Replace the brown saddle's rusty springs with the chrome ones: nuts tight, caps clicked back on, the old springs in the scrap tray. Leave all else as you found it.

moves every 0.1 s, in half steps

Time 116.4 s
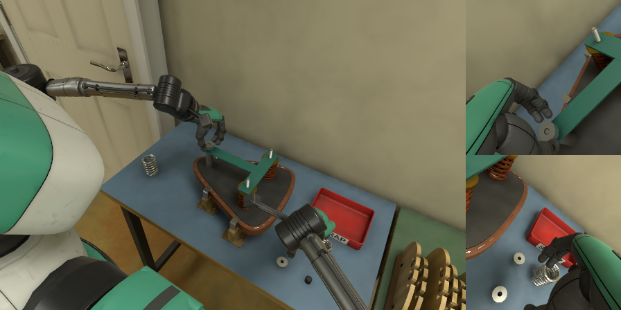C543 R541643344500600500555500583060t515509624i524584625m507584625r490540566l479539559e552587241 L490629408500600501430500429031t515479625i523435625m506433625r491459557l478459551e387585401

L536500503t500505499i500491500l501501505
L539500511r499501503e539494500
L533500524t501496499r499500505l500501503e530494499
L516500537t500493500m500499501l500500502e513498499
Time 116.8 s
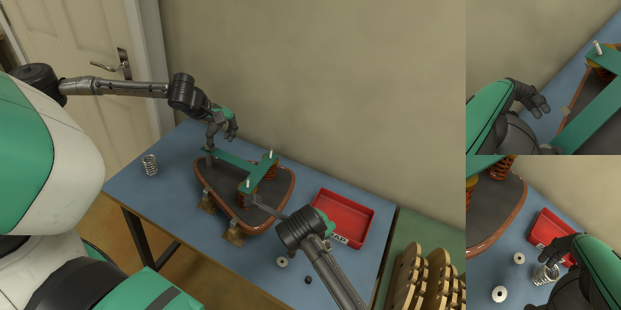C543 R541643344500600500555500583060t515509624i524584625m507584625r490540566l479539559e552587241 L496629410500600500430500429047t517488624i523427625m506426625r490460561l479460556e393584401

L497500542t498491500r500500504l500500502
L476500533500500500500t494491500
L460500520t491494499i500499500r500500502l500500502
L457502495t491500500r500500501
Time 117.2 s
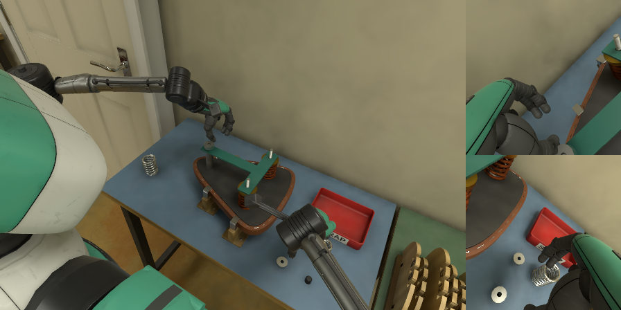C543 R541643344500600500555500583060t515509624i524584625m507584625r490540566l479539559e552587241 L494628416500600500430500429033t518474623i523426625m506426626r490460565l478460558e390584401

L463504476t493504500
L483502462t496508501l501501501
L504500460t500508501
L524500467t503508501
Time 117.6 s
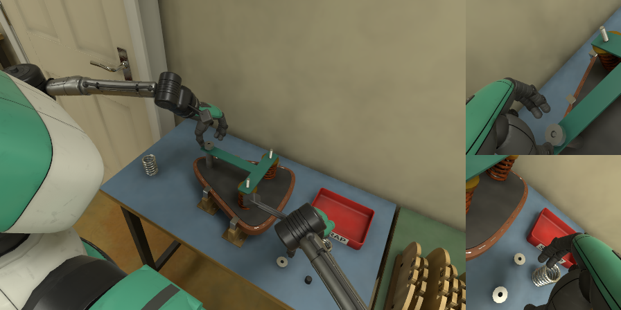C543 R541643344500600500555500583060t515509624i524584625m507584625r490540566l479539559e552587241 L490628410500600500430500429040t506481623i523426625m506426626r490460566l479461560e386585401

L536500482t507505501
L540500504t509500501e539494500
L535500523t509495501e530494499
L518498536t506490500
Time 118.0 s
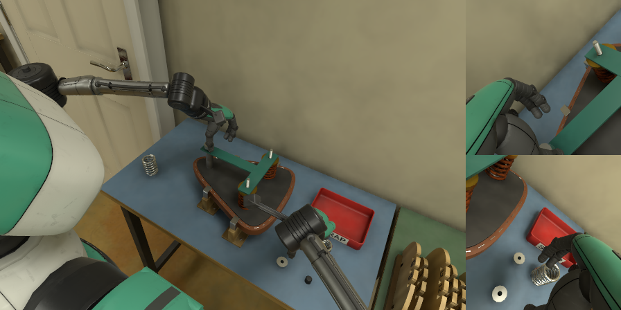C543 R541643344500600500555500583060t515509624i524584625m507584625r490540566l479539559e552587241 L496628410500600500429500429050t516491625i523426625m506426626r490460566l479461560e393584401

L499498541t502488500
L476500533t497488499
L460502520t493492499
L458502497500500500500t491498500
